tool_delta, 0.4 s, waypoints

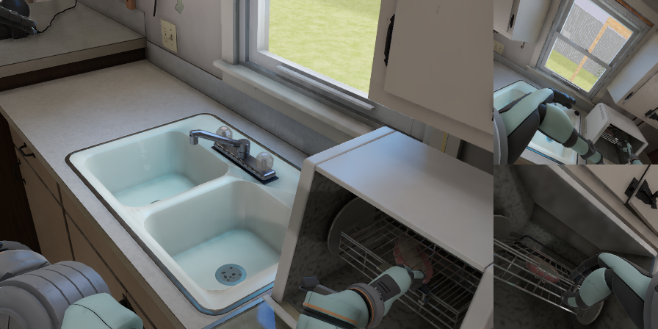R 258 618 626, 44 74 50, 73 -62 28, 26, tips 13 20 105, 17 59 105, 3 58 105. L -401 259 867, 84 27 -47, -45 -15 -88, 81, tips 13 10 103, 18 -89 104, 3 -89 105. Camera 811, 0 52 86, 100 -1 0

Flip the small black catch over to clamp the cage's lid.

R503516514500500500501t500500500i500500500m500500500 L500500499
